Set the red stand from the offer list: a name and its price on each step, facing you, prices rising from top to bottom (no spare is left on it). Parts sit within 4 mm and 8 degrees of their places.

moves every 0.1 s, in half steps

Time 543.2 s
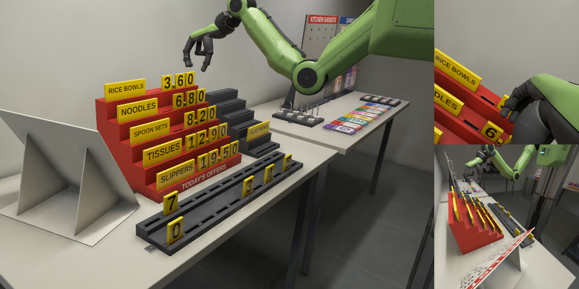C521 R489545532485599498418489556040t515519625i524574625m507574625r490540566e568541488

hold
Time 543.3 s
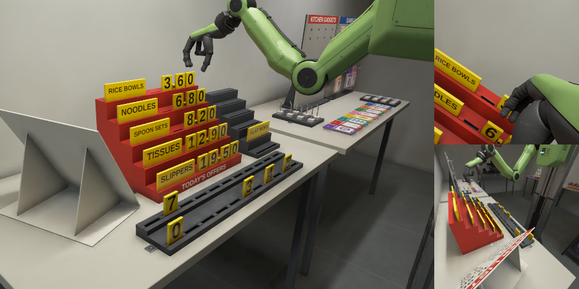C521 R489545532485599498418489556040t515519625i524574625m507574625r490540566e568541488

done
